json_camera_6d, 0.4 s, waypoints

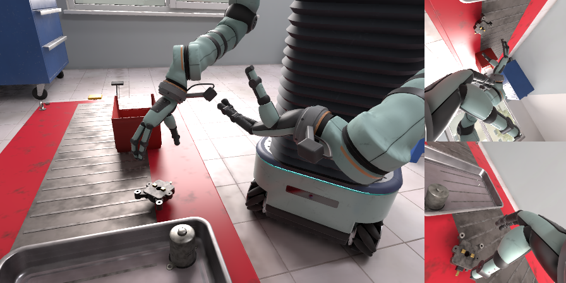R -121 16 604, -3 88 47, -72 31 -62, 81, tips 13 -11 103, 18 89 104, 3 89 105. L 38 -80 424, -66 -75 6, 36 -38 -85, 81, tips 13 11 103, 18 -89 104, 3 -90 106. Camera 633, 3 -89 -46
{"right": {"position": [-0.121, 0.016, 0.604], "rotation": [0.692, 0.352, -0.630, -0.722, 0.305, -0.621], "gripper": 0.081, "thumb": [0.013, -0.011, 0.103], "index": [0.018, 0.089, 0.104], "middle": [0.003, 0.089, 0.105]}, "left": {"position": [0.038, -0.080, 0.424], "rotation": [-0.663, 0.543, -0.516, 0.356, -0.378, -0.855], "gripper": 0.081, "thumb": [0.013, 0.011, 0.103], "index": [0.018, -0.089, 0.104], "middle": [0.003, -0.090, 0.106]}}

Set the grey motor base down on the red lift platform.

{"done": true}
